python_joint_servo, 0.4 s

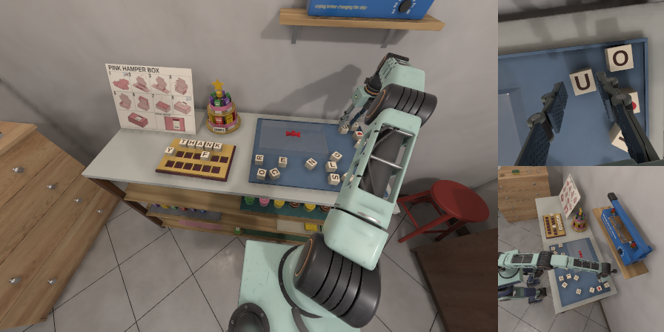R joints 24 63 3 39 2 70 -32, 710 -260 897, 17 2 -99, 15 -99 0, 43. Torso joints 304. Base. Camera -7 144 1431, 59 7 -81, 12 -99 0
arm.servo_j([0.418, 1.103, 0.061, 0.675, 0.034, 1.216, -0.554])
arm.gripper.move(0.043)
torso.move(0.304)
base.move(0.000, 0.000, 0.000)

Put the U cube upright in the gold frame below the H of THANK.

arm.servo_j([0.421, 1.126, 0.063, 0.671, 0.033, 1.196, -0.567])
